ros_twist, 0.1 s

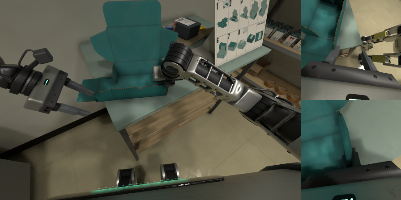R 472 -104 27, 50 0 -86, 1 -100 0, 9. L 338 167 94, 3 -65 -76, -100 -1 -4, 66. Base. Head -6 54. Camera 112 -8 388, 58 -6 -81, -10 -99 0

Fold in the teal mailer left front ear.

right_twist: {linear: {x: 0.000, y: 0.000, z: 0.000}, angular: {x: 0.00, y: 0.00, z: 0.00}}
right_gripper: {position: 0.000}
left_twist: {linear: {x: 0.002, y: -0.036, z: -0.162}, angular: {x: 0.00, y: 0.00, z: 0.00}}
left_gripper: {position: 0.066}
cmd_vel: {linear: {x: 0.000, y: 0.000}, angular: {z: 0.00}}
head: {pan: 0.00, tilt: 0.00}
